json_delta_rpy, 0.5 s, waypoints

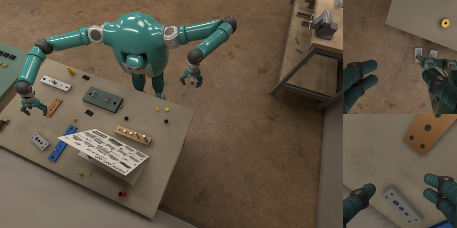R 516 -604 963, 25 -28 -93, -29 89 -35, 66, tips 0 -43 146, 12 41 147, -12 41 147. L 288 369 1073, 0 -1 -100, 0 -100 1, 61, tips 0 40 145, 12 -39 146, -12 -39 146. Base. Camera 890 331 1983, -40 -6 -92, -10 100 -2

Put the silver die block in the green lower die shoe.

{"right": {"position": {"x": -4.2, "y": 24.3, "z": -19.5}, "rotation": {"roll": 10.1, "pitch": 10.9, "yaw": 7.0}, "index": {"index_x": 0.0, "index_y": 0.1, "index_z": 0.0}, "middle": {"middle_x": 0.0, "middle_y": 0.1, "middle_z": 0.0}}, "left": {"position": {"x": -0.1, "y": 0.0, "z": 0.0}, "thumb": {"thumb_x": 0.0, "thumb_y": 0.8, "thumb_z": 0.1}, "index": {"index_x": 0.0, "index_y": -0.4, "index_z": 0.0}, "middle": {"middle_x": 0.0, "middle_y": -0.4, "middle_z": 0.0}}}
